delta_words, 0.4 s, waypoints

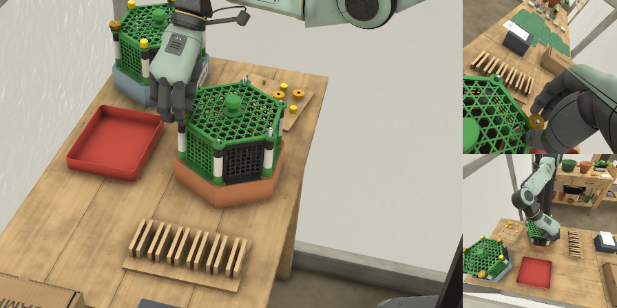R -77 851 1082, -1 100 -1, -41 -1 -91, 24, tips 20 33 148, 31 76 150, 8 76 150, -13 48 79. Camera 1038, 2 67 75, 100 -3 0

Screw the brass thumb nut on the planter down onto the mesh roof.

R right 1 cw 25 close 19t502519495i499491497m500491496r500500494
